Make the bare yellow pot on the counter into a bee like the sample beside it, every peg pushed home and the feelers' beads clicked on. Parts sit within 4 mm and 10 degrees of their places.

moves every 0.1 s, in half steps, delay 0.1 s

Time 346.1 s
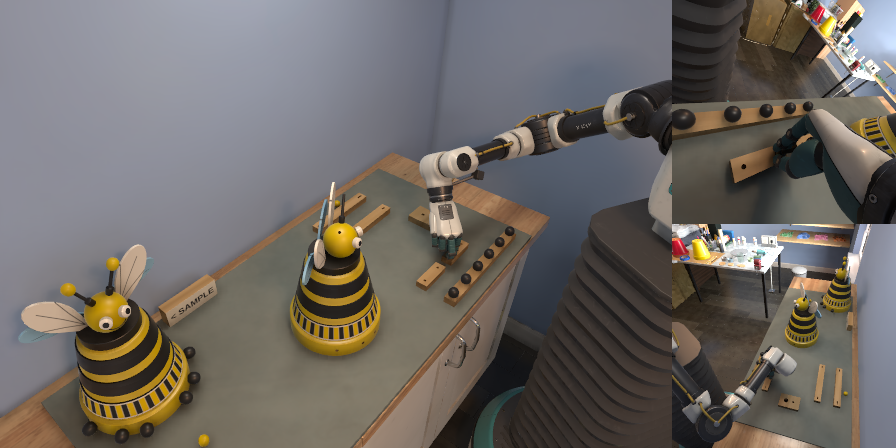C539 R573721489510599501508500400004t515536624i523551626m506559625r490540565l479539559e636665541

Rt501509497i500500499m500495498r500500497l501501497
Rt501510497i500498498m500492497r500500497l501500497
Rt501509498
Rr500500497l500500498
hold
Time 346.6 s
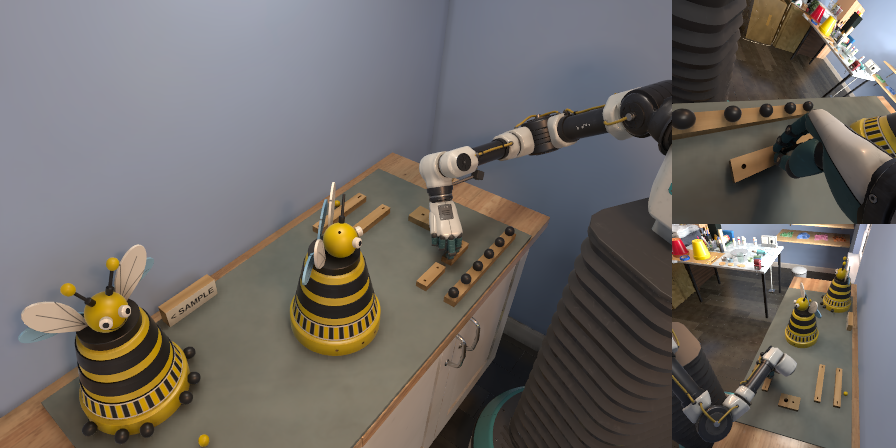C539 R573721489510600501508500400002t516538624i524550625m507559626r490540561l479539555e636665541

Rm499491497r500501497l500500498
R501486497t500510496m499491496l500501498
R501466497r500501498
R496446495501504502500l500501499
R489432492503512505500t500511497m500491496r500501499l500501499
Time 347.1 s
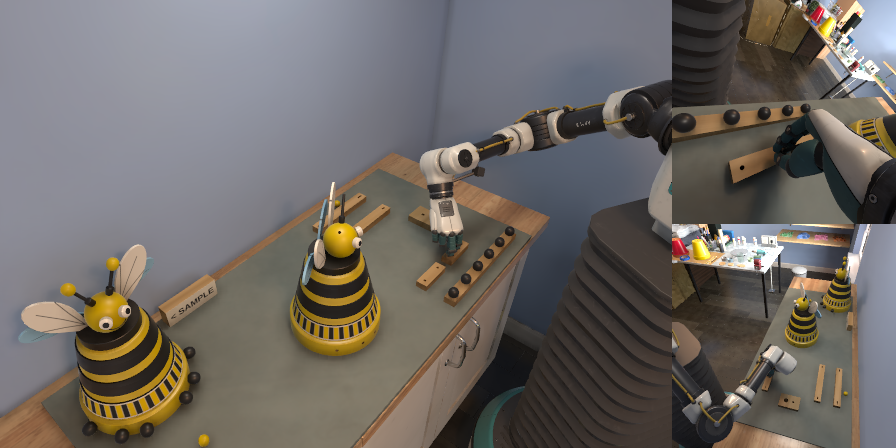C539 R573717489510600501508500400001t516538624i524550625m506559626r490541558l479540552e636662543

R475422481506520508500
R456418468507528510500t500511496i499497499r500501499l500501499
R440418453506534513500m499490496r499501499
R430422442504538514500t501512495m499489495
R428428437506540513500t501513496i498496499r499502499
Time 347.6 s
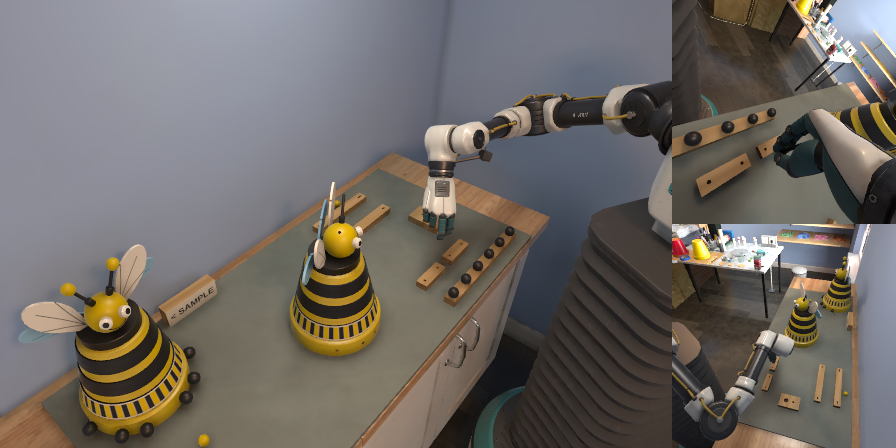C539 R563697482502600504485505401001t516539624i524550625m506559626r490542556l478541551e631654546

R429432434505540511500
R432436431504540509500t500512496
R436438431503538507500
R441440431503540505500
R445440431504540505500
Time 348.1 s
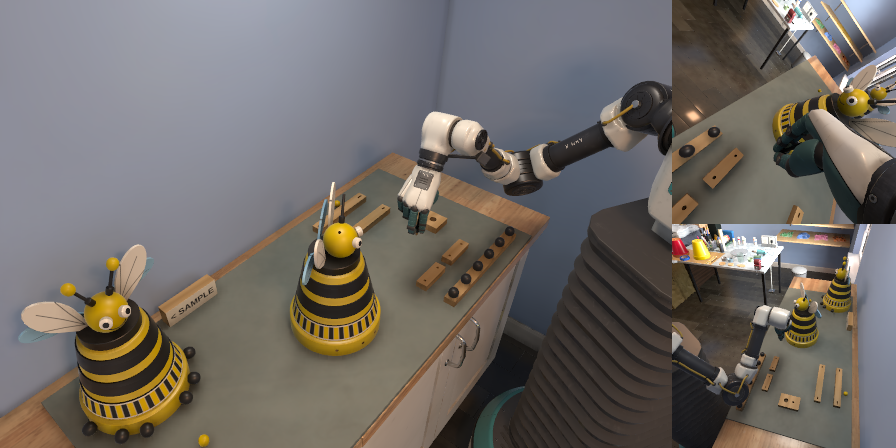C539 R543680464496600508449505414001t516539624i523551625m506558626r489543556l478542551e613679504

R449442431503540501500
R453440429502540499500
R456440430502540499500
R460442430503538496500
R461442432502538495500
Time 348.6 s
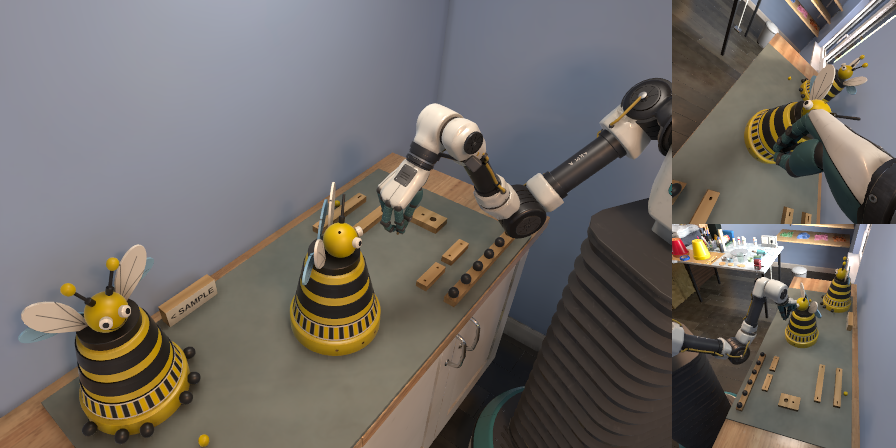C539 R530665447501600509422506437001t516539624i523551625m506558626r489543556l478542551e601672465

R459440433504538494500
R456440435506538493500
R455440437509538491500t499512495
R450444446512534492500
R445450455514532493500
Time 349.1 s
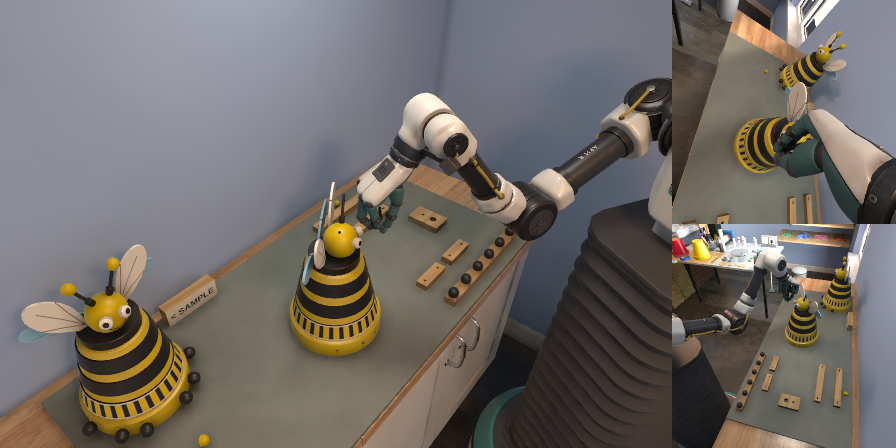C539 R519650431512599512407515466001t516539624i523550625m506558626r489543556l478542551e593650444

R442462468517526499500
R442472481519522502500
R446488493520518506500i500497499m500489494
R448502503521518508500
R458516509520514510500
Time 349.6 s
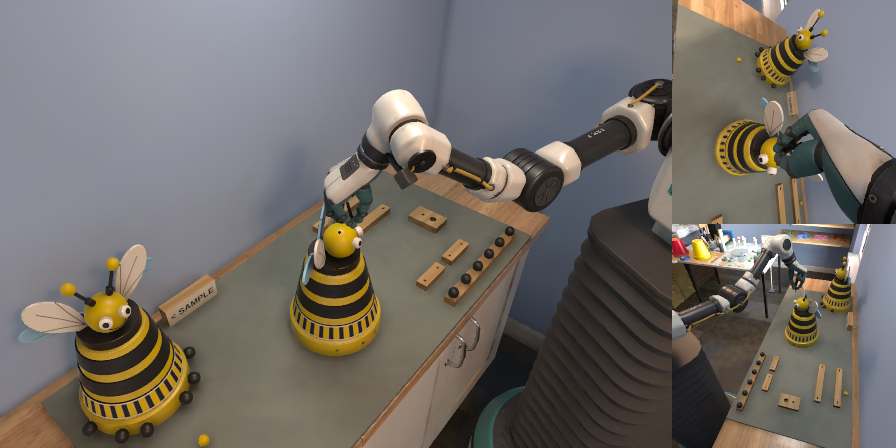C539 R504645428515595526402518489001t516538624i524550625m506558625r489543556l478542551e588628439

R473522513516510510500
R489522510509504509500
hold
hold
R504496500501500502500
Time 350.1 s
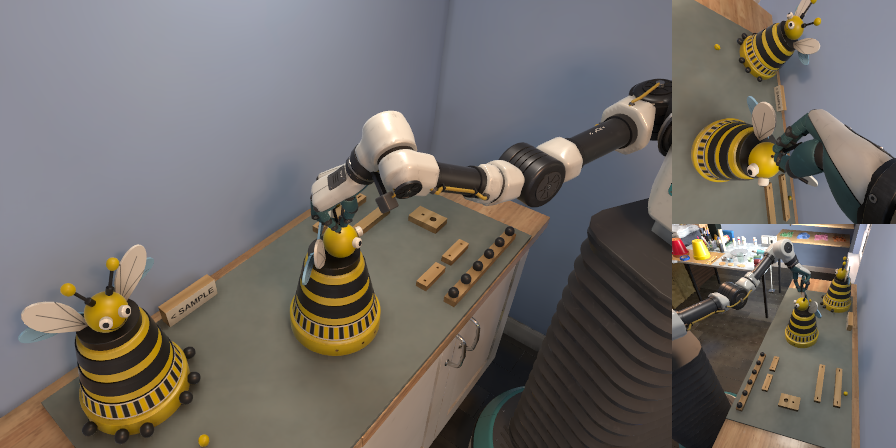C539 R500649430511594532401514494001t516538624i524550625m506558625r489543556l478542551e589628439

hold
hold
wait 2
R504498500
R505498502
hold
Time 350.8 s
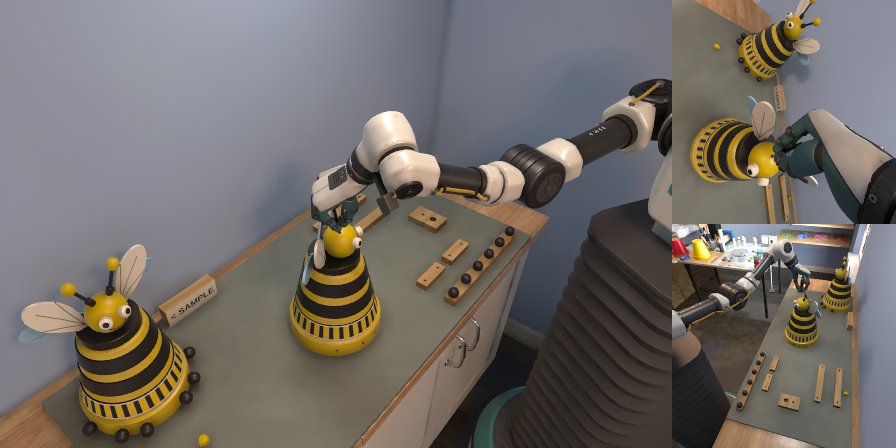C539 R500649430511594532401513494001t516538624i524550625m506558625r489543556l478542551e589629439

hold
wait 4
R504498498499502498500
R504502500496502495500
R504506500494504492500
R504508503495504494500
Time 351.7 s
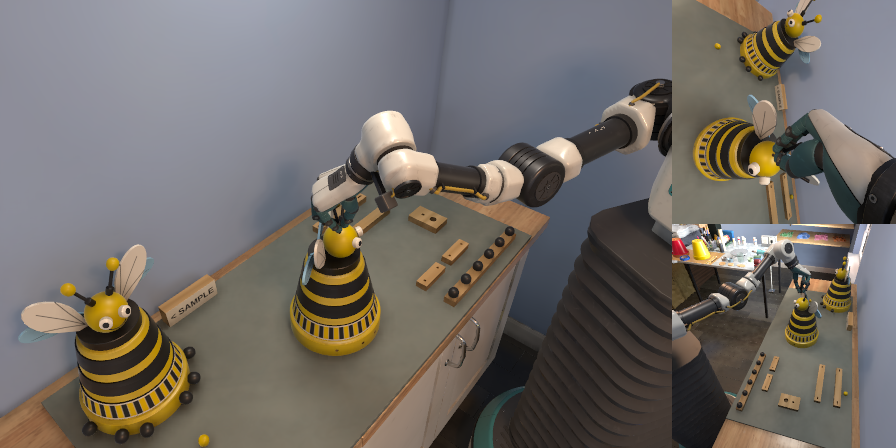C539 R500650430513594530401515495001t516538624i524550625m506558625r489543556l478542551e588628439

R504506503496502497500
R504504503
R504502500
R504502500
R505504502
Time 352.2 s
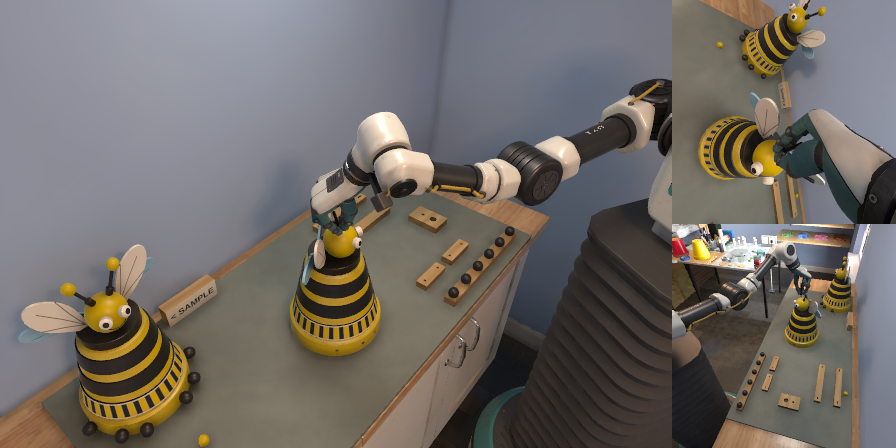C539 R500652431516595528402517496001t516538624i524550625m506558625r489543556l478542551e588629440

R504504503
R504506503
R504506503
R504496498
Rt498512496i499499499
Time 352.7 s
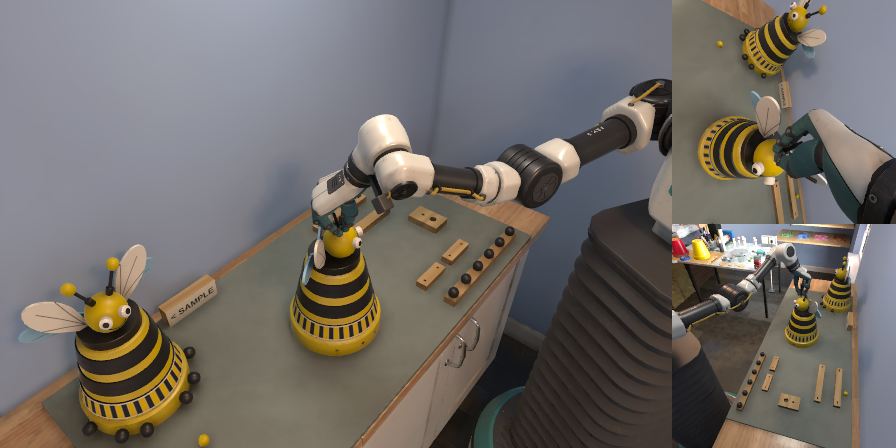C539 R500653431515595528402517496000t516538624i524550625m506558625r489543556l478542551e588629441

hold
hold
hold
hold
hold
